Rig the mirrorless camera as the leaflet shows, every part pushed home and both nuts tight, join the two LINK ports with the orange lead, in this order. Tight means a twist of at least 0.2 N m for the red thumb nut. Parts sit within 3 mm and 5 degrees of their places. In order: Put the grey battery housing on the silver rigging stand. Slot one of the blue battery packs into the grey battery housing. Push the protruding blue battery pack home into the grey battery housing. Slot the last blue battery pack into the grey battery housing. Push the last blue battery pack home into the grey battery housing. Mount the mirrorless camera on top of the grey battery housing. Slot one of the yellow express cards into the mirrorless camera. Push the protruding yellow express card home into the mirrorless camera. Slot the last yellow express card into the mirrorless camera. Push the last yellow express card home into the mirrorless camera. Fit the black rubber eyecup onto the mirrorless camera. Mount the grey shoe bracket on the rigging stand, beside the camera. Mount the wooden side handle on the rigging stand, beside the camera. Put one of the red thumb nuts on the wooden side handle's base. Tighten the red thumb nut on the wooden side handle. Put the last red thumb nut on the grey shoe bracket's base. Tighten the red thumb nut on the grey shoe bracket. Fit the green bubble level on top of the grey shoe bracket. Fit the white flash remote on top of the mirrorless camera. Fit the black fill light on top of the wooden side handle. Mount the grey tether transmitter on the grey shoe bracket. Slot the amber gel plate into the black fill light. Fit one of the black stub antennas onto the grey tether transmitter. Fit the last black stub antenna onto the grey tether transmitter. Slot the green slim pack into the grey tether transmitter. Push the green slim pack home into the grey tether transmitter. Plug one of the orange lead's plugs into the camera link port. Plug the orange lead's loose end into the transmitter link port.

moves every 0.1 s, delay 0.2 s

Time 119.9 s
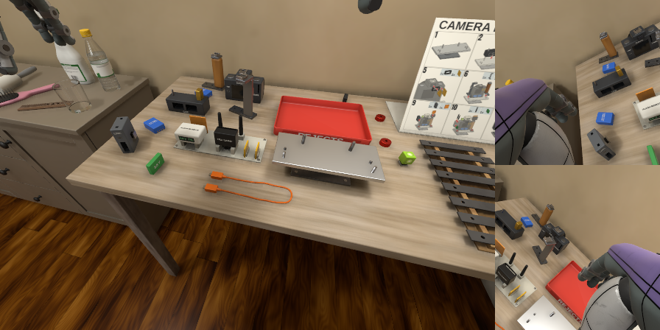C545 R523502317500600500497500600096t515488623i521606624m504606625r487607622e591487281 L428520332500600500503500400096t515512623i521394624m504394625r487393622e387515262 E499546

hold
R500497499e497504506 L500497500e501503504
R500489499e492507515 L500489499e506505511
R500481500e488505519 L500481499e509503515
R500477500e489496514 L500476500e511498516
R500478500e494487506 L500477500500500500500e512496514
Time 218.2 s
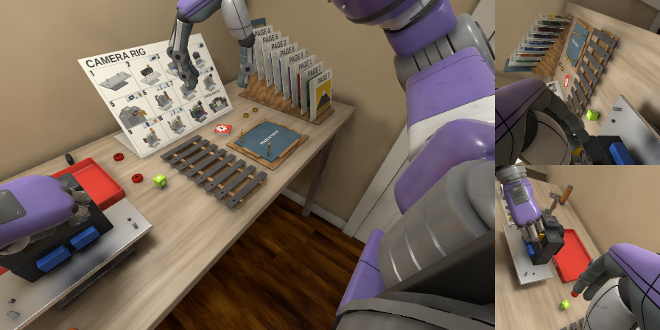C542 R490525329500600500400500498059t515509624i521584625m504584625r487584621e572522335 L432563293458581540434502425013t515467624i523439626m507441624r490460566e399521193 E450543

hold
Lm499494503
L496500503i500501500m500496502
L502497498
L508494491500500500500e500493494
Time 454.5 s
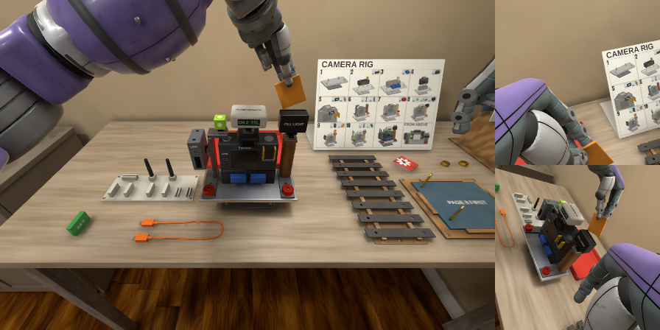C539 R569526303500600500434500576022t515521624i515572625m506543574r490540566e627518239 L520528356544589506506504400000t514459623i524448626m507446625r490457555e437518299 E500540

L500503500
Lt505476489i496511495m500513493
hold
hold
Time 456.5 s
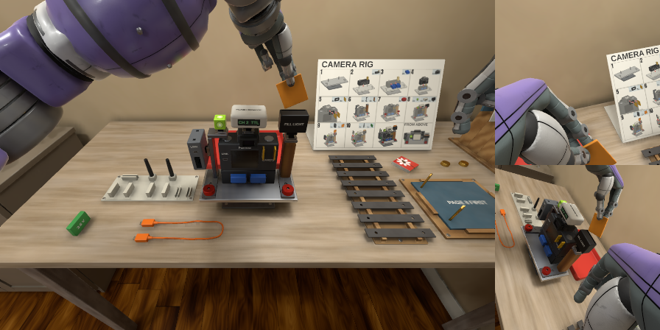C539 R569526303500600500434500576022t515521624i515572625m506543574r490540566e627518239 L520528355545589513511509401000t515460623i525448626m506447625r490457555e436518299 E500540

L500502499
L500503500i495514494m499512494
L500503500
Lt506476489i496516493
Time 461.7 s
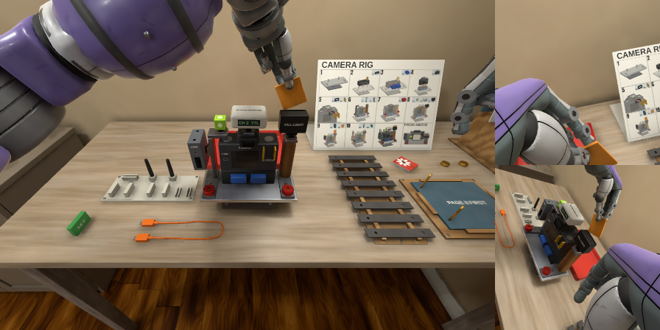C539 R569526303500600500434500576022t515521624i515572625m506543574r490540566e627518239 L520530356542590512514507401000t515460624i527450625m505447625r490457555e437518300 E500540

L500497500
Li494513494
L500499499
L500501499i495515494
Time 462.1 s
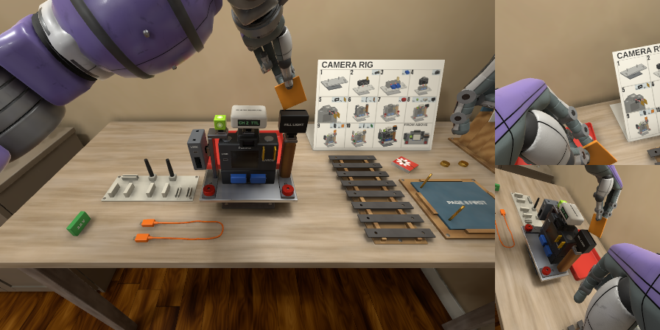C539 R569526303500600500434501576022t515521624i515572625m506543574r490540566e627518239 L520529356542590512514507401000t515460624i525449625m505447625r490457555e438517299 E500540

L500503499i496516493
L500503500
L500503500i494513493
Li497516492
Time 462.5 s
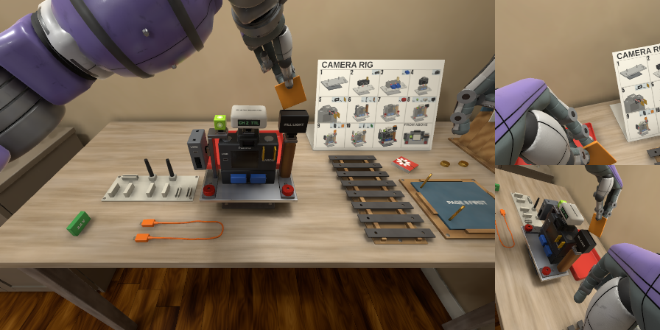C539 R569526303500600500434500576022t515521624i515572625m506543574r490540566e627518239 L520530355542590512514507401000t514460624i524449625m505447625r490457555e437518299 E500540

Lt505477490i498517492
Li499518491
hold
L501501500500500501500i496516493
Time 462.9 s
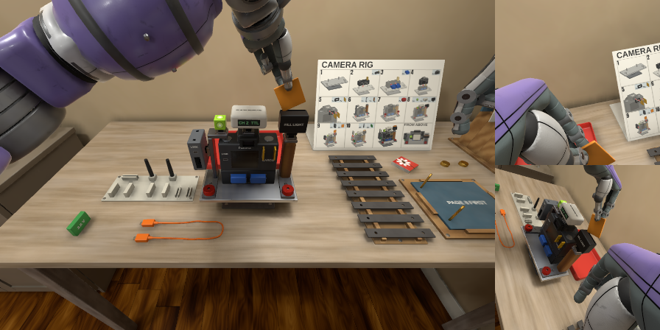C539 R569526303500600500434500576022t515521624i515572625m506543574r490540566e627518239 L520530355542590512514507401000t514460624i522449625m504447625r490457555e437518299 E500540

L502500500500500504500
L504500500500500507500i495514493
L506500500500500511500t503475489i494511495
L507501500500500513500
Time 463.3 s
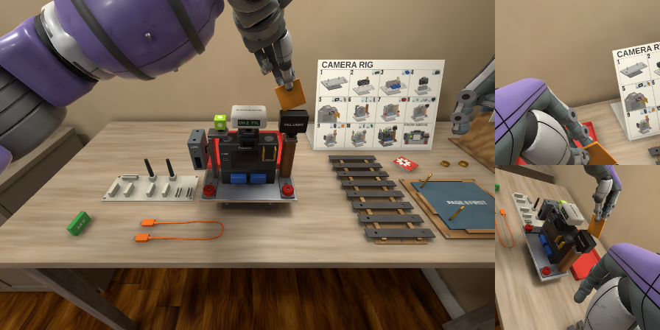C539 R569526303500600500434501576022t515521624i515572625m506543574r490540566e627518239 L520530355539591512514507401000t515461624i527452625m505447625r490457555e440516300 E500540

L507502500500500514500
L507502500501500513500t504475489i494513494
L506502500501500512500e519486498
L506502500500500511500
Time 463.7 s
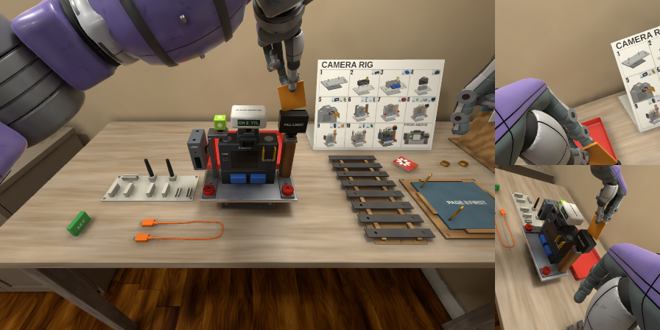C539 R569526303500600500434501576022t515521624i515572625m506543574r490540566e627518239 L522531355522597512512509401000t514461624i525450625m505447625r490457555e448511300 E500540

L505503501500500509500i495514493
L504504500500500508500
L504505500500500506500
L504506500500500505500
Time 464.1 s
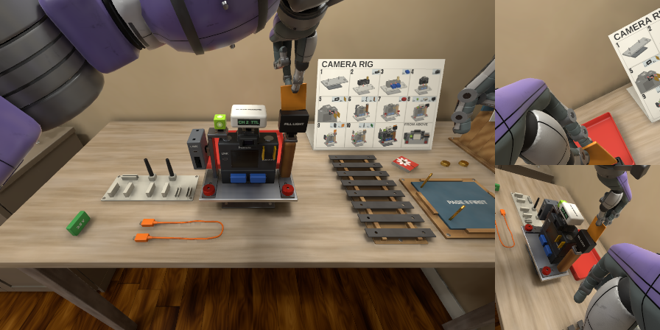C539 R569526303500600500434500576022t515521624i515572625m506543574r490540566e627518240 L524531355508599512511511401000t514461624i525450625m505447625r490457555e455507299 E500540

L503506500
L501506501
hold
hold
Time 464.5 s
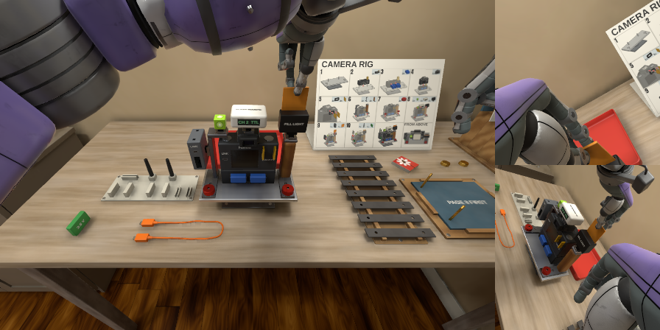C539 R569526303500600500434500576022t515521624i515572625m506543574r490540566e627518240 L525532355502599512510512401000t514461624i525450625m505447625r490457555e457507299 E500540

L501503500
Lt505475489i494515492
L500503500t506472487i493517491m500513493
L500505500t506469485i493519490m500514492
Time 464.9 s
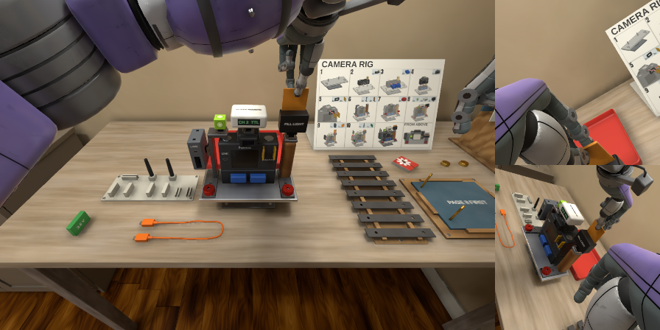C539 R569526303500600500434500576022t515521624i515572625m506543574r490540566e627518240 L525533355502599512510512401000t514461624i525450625m505447625r490457555e458507299 E500540

L500508500t507468484
L499510501
L500510501i493520489m497515491
L500510500
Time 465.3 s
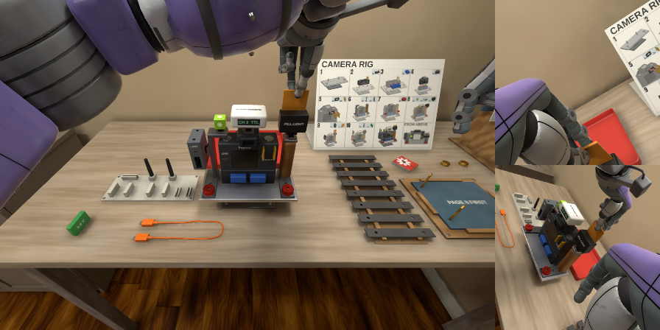C539 R569526303500600500434500576022t515521624i515572625m506543574r490540566e627518240 L525534355502599512510512401000t515460624i525450625m509448625r490457555e457508299 E500540

L500510500
L500511500
L500511500
L500511500
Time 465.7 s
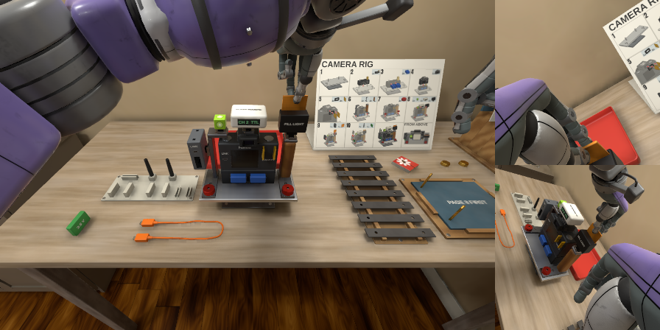C539 R569526303500600500434500576022t515521624i515572625m506543574r490540566e627518240 L525537355502599512510512401000t515460624i524450625m506447625r490457555e457510300 E500540

L500510501
L500510500
L499509500
L499508500
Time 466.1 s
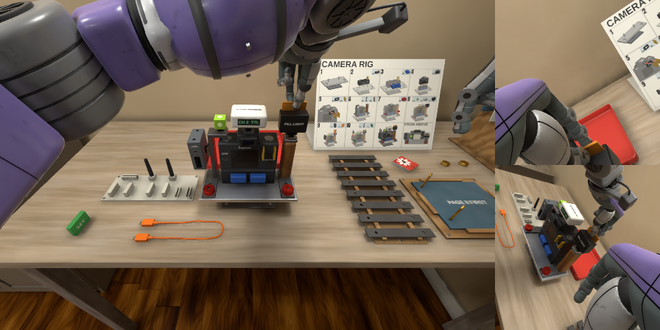C539 R569526303500600500434500576022t515521624i515572625m506543574r490540566e627518240 L525540355502599512510512401000t515460624i524450625m506447625r490457555e457511300 E500540

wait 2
L500506500t503484493i497511495m500508496
L500504500t500499500i500501500m500501500
L500501500500500500500t500501500i500499500m500499500
L501500500t500501500i499498500m499498500
L501500500t500501499i500498499m500498499
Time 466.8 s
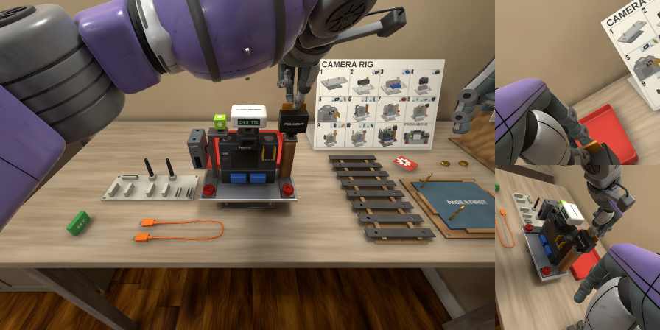C539 R569526303500600500434500576022t515521624i515572625m506543574r490540566e627518240 L525540355502599512510512401000t515462624i525449626m506447625r490457555e457511300 E500540

Lt500502500i500497500m500498500
Lt500506500i500491500m500494500r500502504
Li499492500r500503506
Lt500503500m500496500r500503507
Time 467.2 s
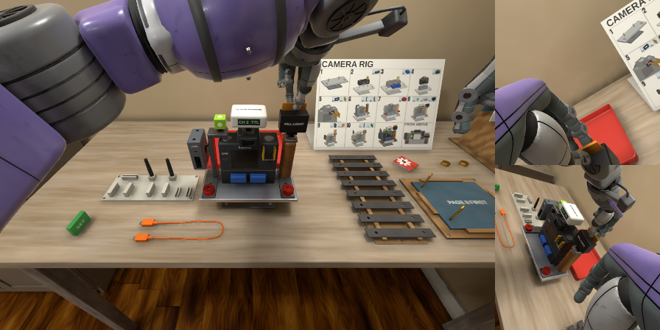C539 R569526303500600500434500576022t515521624i515572625m506543574r490540566e627518239 L526540355502599513510512401004t515464624i525446625m506444625r490457555e457511300 E500540

Lr500501506
L500498500r500500505
L500488500
L500476500e502486496
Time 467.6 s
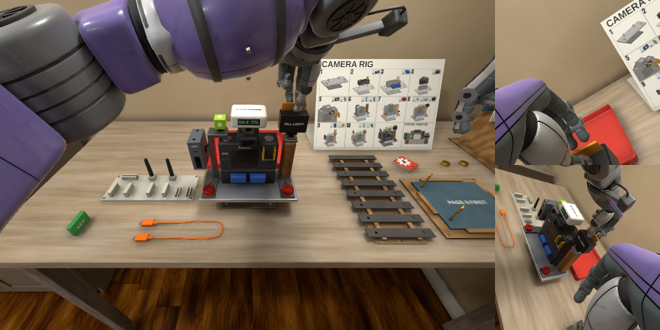C539 R569526303500600500434500576022t515521624i515572625m506543574r490540566e627518239 L526540355502599513510512401014t514468624i524439625m506439625r490460563e457511300 E500540

L500466499e505479494
L500462499
L500475500
L500490500
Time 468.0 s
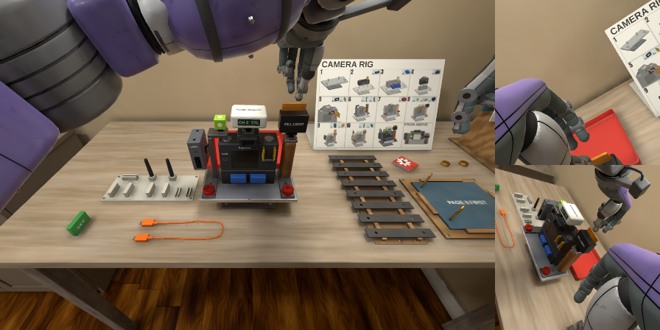C539 R569526303500600500434501576022t515521624i515572625m506543574r490540566e627518239 L525530355502599513510512401014t515468624i524438625m506439625r490460566e459504298 E500540

hold
hold
B501500500
B508500500
L500500501 B522500500
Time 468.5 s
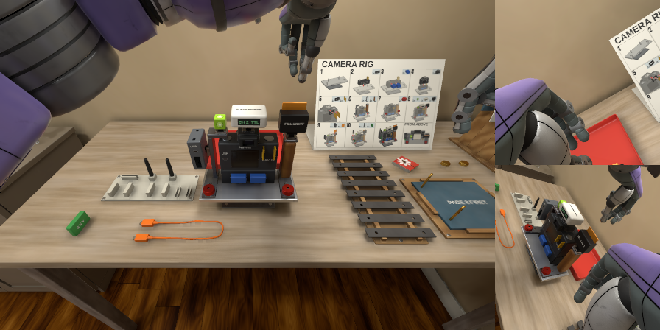C539 R569526303500600500434500576022t515521624i515572625m506543574r490540566e627518240 L525525355502599513510512401014t515468624i524438625m506439625r490460566e459503298 E500540

B538499499
B551499499
B559499499
B559499499
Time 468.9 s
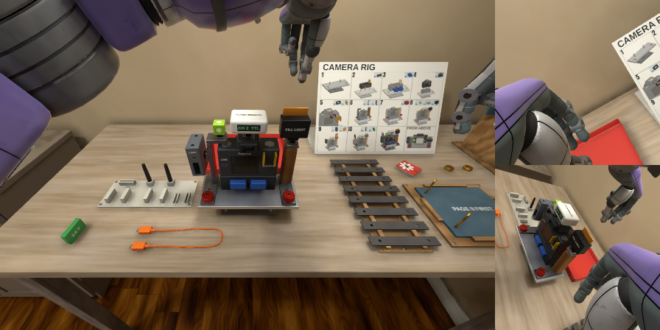C539 R569526303500600500435500576022t515521624i515572625m506543574r490540566e627518243 L525525355502599513510513401014t515468624i524438625m506439625r490460566e460503302 E500540

B554499499
B545499499
B532499500
B517500500
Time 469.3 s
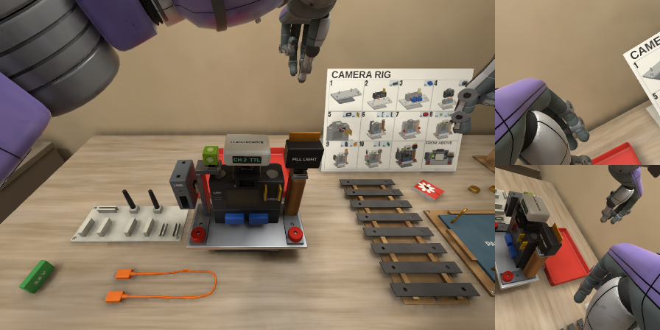C539 R569526303500600499434501576022t515521624i515572625m506543574r490540566e627518241 L525525355502599512510512401014t515468624i524438625m506439625r490460566e459503299 E500540

hold
hold
hold
hold
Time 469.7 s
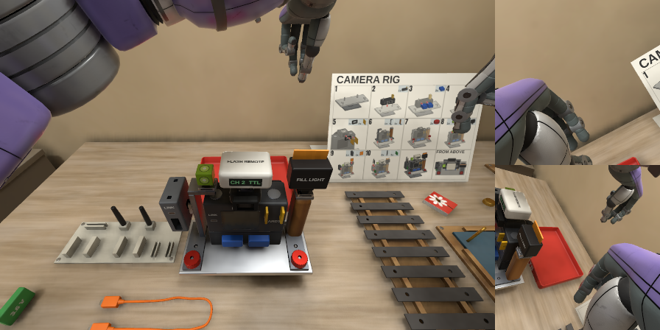C539 R569526303500600499434501576022t515521624i515572625m506543574r490540566e627518239 L525525355502599512510512401014t515468624i524438625m506439625r490460566e459503297 E500540

hold
hold
hold
hold
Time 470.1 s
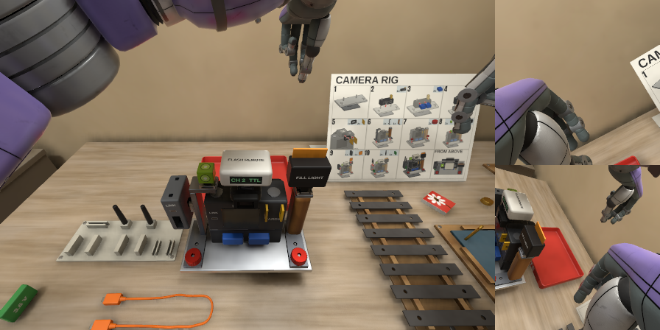C539 R569526303500600500434501576022t515521624i515572625m506543574r490540566e627518239 L525525355502599513510512401014t515468624i524438625m506439625r490460566e459503298 E500540

hold
L488506497499502496500t500505500i500495500m500495500
L475513494497504491500
L459521492496506486500
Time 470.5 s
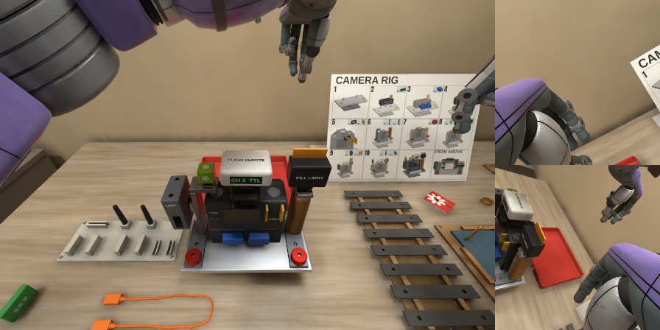C539 R569526303500600500434500576022t515521624i515572625m506543574r490540566e627518239 L525525355502599513510512401014t515468624i524438625m506439625r490460566e457504298 E500540

L451525490495507483500
L446528488494508481500e421539487
L446528487493508480500
L447528487494508481500
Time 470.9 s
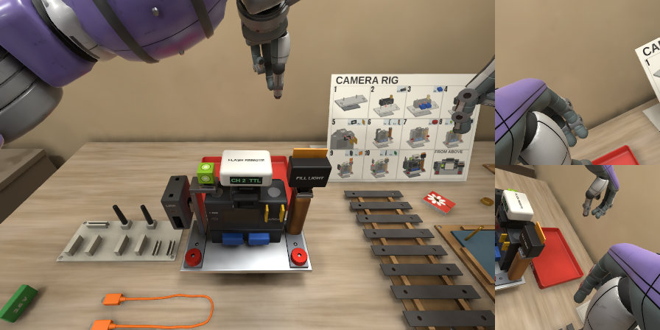C539 R569526303500600500434500576022t515521624i515572625m506543574r490540566e627518239 L509534351524597506503506400024t514472624i524434625m506434625r490460566e428518297 E500540

L447529488494508481500
L446529488494508481500
L446529488493508481500
L447530488493509481500
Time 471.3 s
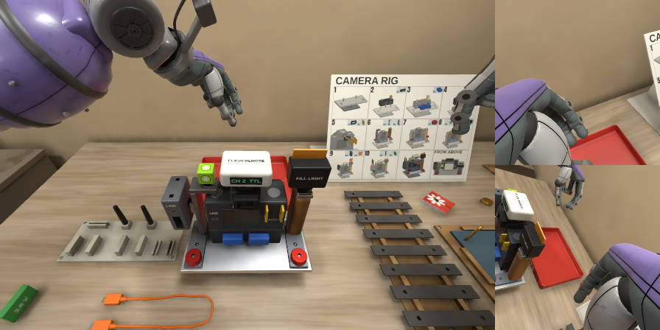C539 R569526303500600500434500576022t515521624i515572625m506543574r490540566e627518239 L488546345549587495492499400024t514473624i524434625m506434625r490460566e401535281 E500540

L448530488494508481500
L448530489494508481500e475515458
L447531488494508481500
L449529489495508481500
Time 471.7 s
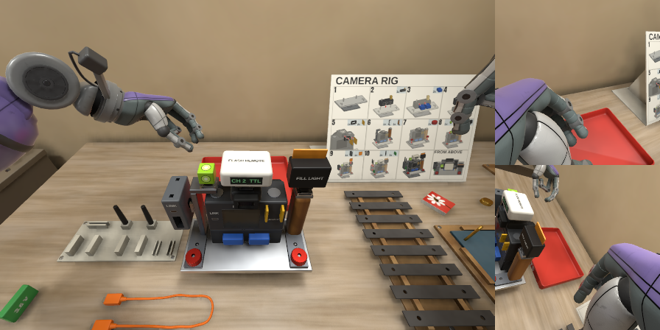C539 R569526303500600500434500576022t515521624i515572625m506543574r490540566e627518239 L467557339570569481479494402024t514473624i524434625m506434625r490460566e387544261 E500540

L450529488495508481500
L449530488494509480500
L449529488494509481500
L451529488495509481500
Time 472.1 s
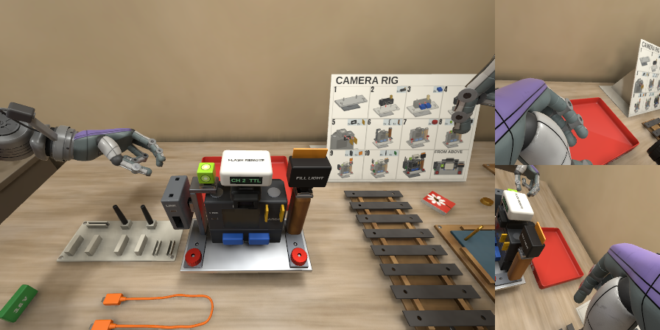C539 R569526303500600500434500576022t515521624i515572625m506543574r490540566e627518239 L446569333583546468467494406024t514473624i524434625m506434625r490460566e385551253 E500540

L452530488495508482500
L462529490495507485500
L473526493496506489500
L483523495498505492500
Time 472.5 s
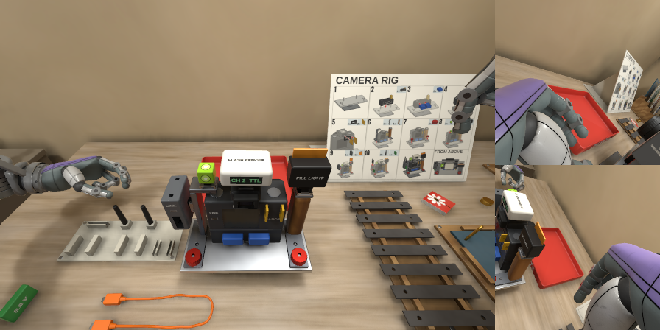C539 R569526303500600500434500576022t515521624i515572625m506543574r490540566e627518239 L425580328588521458457498410024t514473624i524434625m506434625r490460566e392560259 E500540

L491520497498504495500
L499514499
L503507500
hold
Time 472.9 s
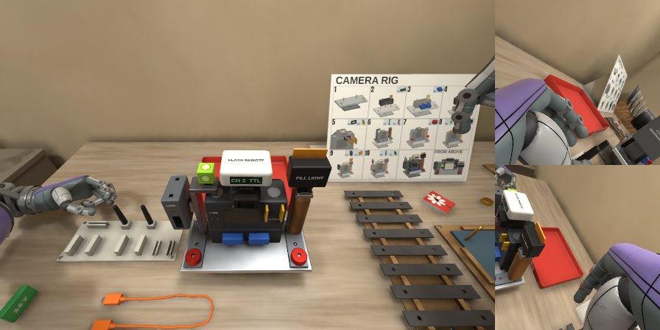C539 R569526303500600500434500576022t515521624i515572625m506543574r490540566e627518239 L418589326588510453453501412024t514473624i524434625m506434625r490460566e401562270 E500540

hold
hold
L506497500
L512494499
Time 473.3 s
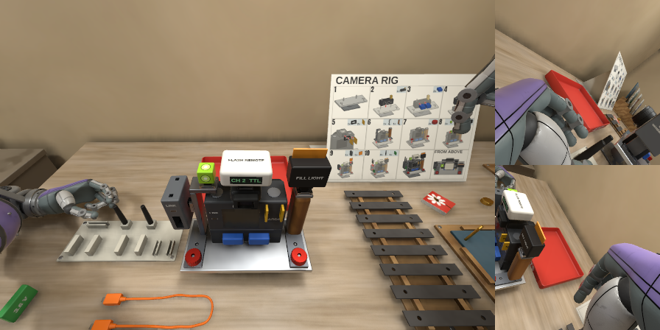C539 R569526303500600500434500576022t515521624i515572625m506543574r490540566e627518239 L419590326587510452452500412024t514473624i524434625m506434625r490460566e402562271 E500540

L517491497
L521491496501500500500
L517500497
L509509498
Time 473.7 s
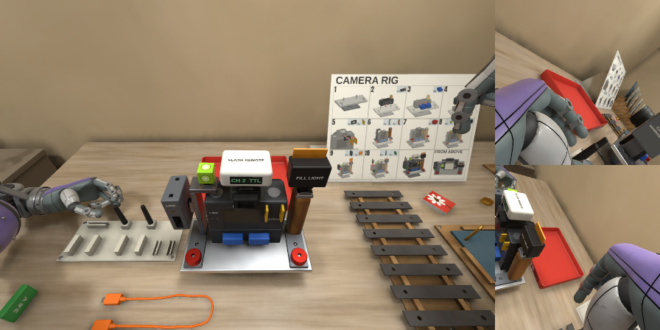C539 R569526303500600500434500576022t515521624i515572625m506543574r490540566e627518239 L424587325587510452451500413024t514473624i524434625m506434625r490460566e396565262 E500540

L502512500
L500509500
L500505500
hold
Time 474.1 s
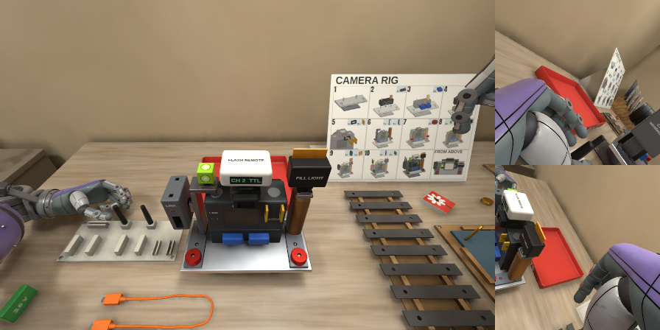C539 R569526303500600500434501576022t515521624i515572625m506543574r490540566e627518239 L428590324587511452451501413024t514473624i524434625m506434625r490460566e397567261 E500540

L500500500
hold
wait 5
Lt501496500i500504500m500504500
hold
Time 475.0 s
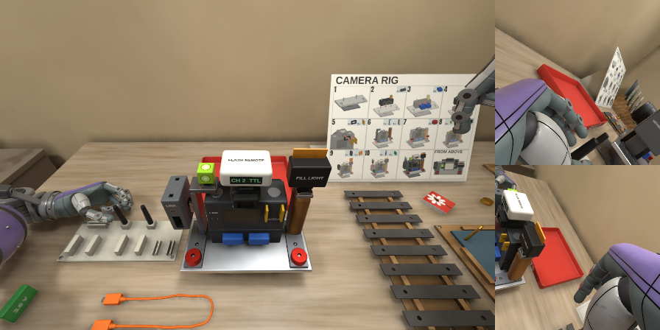C539 R569526303500600500434500576022t515521624i515572625m506543574r490540566e627518239 L428591324587511452451501413024t514473624i524434625m506434625r490460566e397567261 E500540

Li500504500m500504500
Lt500497500i500504500m500504500
Li500504500m500504500
Lt500497500i500504500m500504500
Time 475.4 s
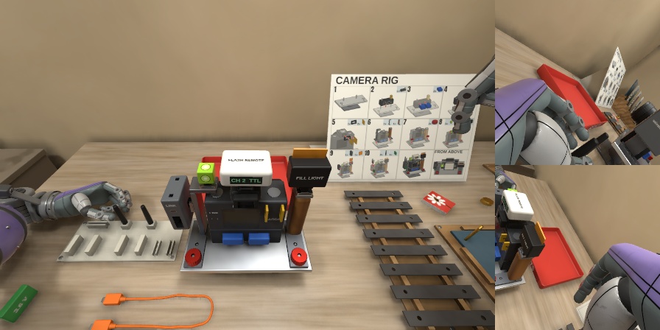C539 R569526303500600500434500576022t515521624i515572625m506543574r490540566e627518239 L428591324587511452451501413015t515468624i524438625m506439625r490460566e397567261 E500540

Li500504500m501505500
Lt500497500i500504500m501504500
Lt500497500i500505500m500502500
Lt500501500i500505500m500499500
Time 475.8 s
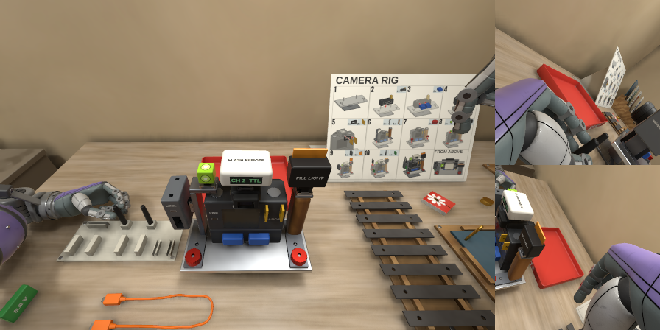C539 R569526303500600500434500576022t515521624i515572625m506543574r490540566e627518239 L428591324587511452451501413008t515466624i524443625m507443626r490460566e397567261 E500540

Lt500499500i499500500m500502500
Lt501491497i499503498m500505497r500500499
Lt502482494i498505497m499509496r500500497
Lt502479492i498509496m499510495
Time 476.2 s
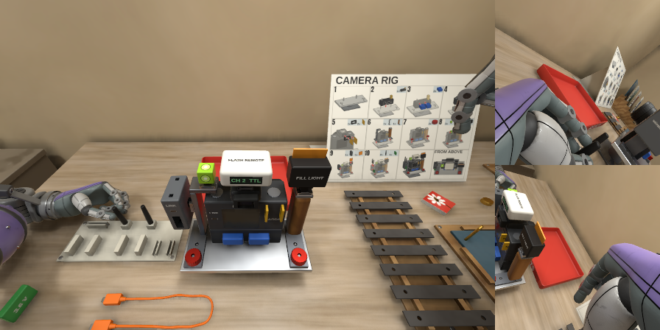C539 R569526303500600500434500576022t515521624i515572625m506543574r490540566e627518239 L428591324587511452451501413007t515466624i524445625m507444626r490460566e397567261 E500540

Lt502481493m499509496r500500497
Lr500500497
hold
Lr500500497
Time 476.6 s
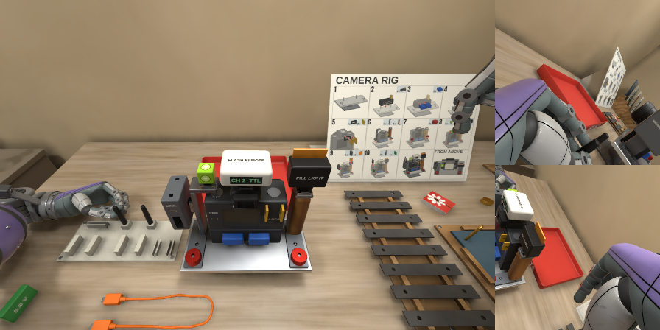C539 R569526303500600500434500576022t515521624i515572625m506543574r490540566e627518239 L428591324587511452451501413005t515464624i523445625m507445625r490460562e397567261 E500540

hold
R497503504500499501500 L500495500t501482494r500499497
R490510512500496502500 L500488500
R482518522501492503500 L500477500
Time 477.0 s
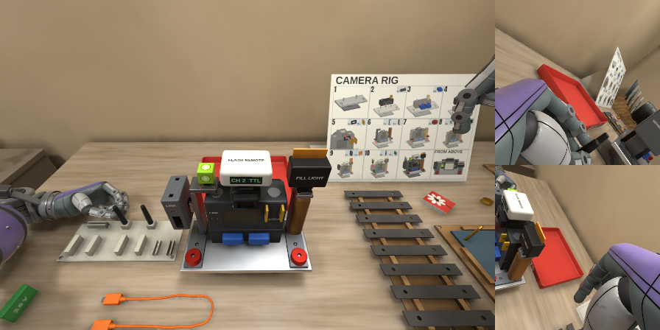C539 R569526303500600500434500575022t515521624i515572625m506543574r490540566e627518240 L428590324587511452451501413004t515464624i523445625m507445625r490459559e397567261 E500540

R476524530501489504500 L500465499r500499498e487493487
R471527534501488505500 L502454496e486493483
R466528534502487505500e490502532 L505447494499500499500e487493482
R463525531503487505500 L514448493499500498500e490495484
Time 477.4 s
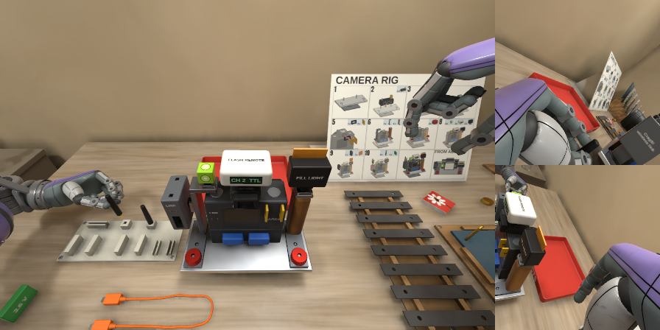C539 R559535314495600500424496565022t515521624i515572625m506543574r490540566e624517248 L428576324587511452451501413004t515464624i523445625m507445625r490458556e392564256 E500540

R458524528503486506500 L527451493499500498500e492497486
R456519524503487506500 L538459494499500498500e494497490
R452518522504487506500 L545465495499500498500
R451516520504487505500 L549470496499500498500
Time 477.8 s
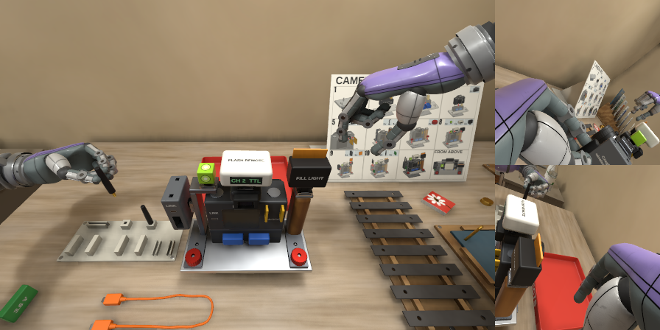C539 R542545326487599501414488549022t515521624i515572625m506543574r490540566e618518263 L438557321587509451451500413004t515464624i523445625m507445625r490458556e389562250 E500540

R451515518504487505500 L550472497499500498500
R449514518504486506500 L551475496499500498500
R450515519504487506500e469510535 L549480497e505501510
R451514518504487506500e466510533 L537490498499499499500
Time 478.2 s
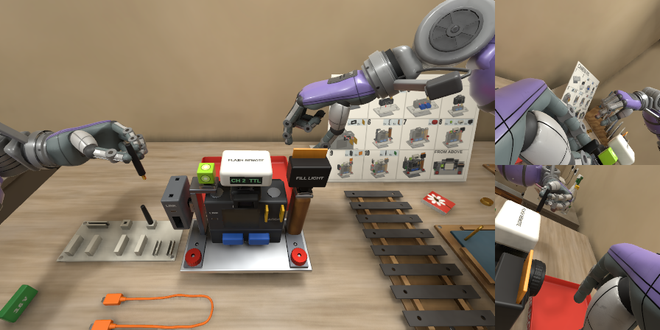C539 R521552334479598503407479531022t515521624i515572625m506543574r490540566e607522278 L459544319587506451451500413004t515464624i523445625m507445625r490458556e390562252 E500540

R451514518504487505500 L519503499
R457513516503489505500 L505510500
R467510512502492504500
R481506507502495502500
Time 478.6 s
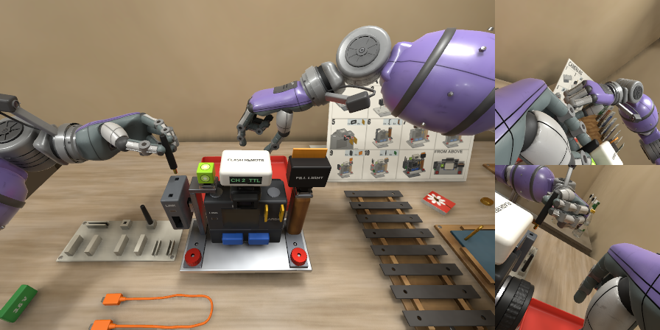C539 R500557341471596502405471512022t515521624i515572625m506543574r490540566e592527291 L469543319587505451451500413004t515464624i523445625m507445625r490458556e391563253 E500540

R492502503
hold
R500500500
hold
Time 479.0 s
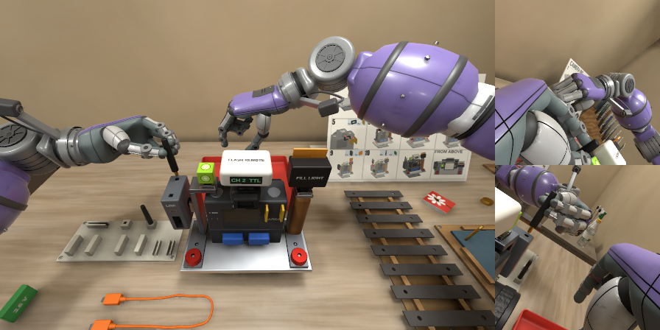C539 R495559343469595502405469507022t515521624i515572625m506543574r490540566e587529294 L469544319587505451451500413004t515464624i523445625m507445625r490458556e391563253 E500540

hold
L500501500500500501500
L499501500
L499502499501500501500
L500503500
L500503500
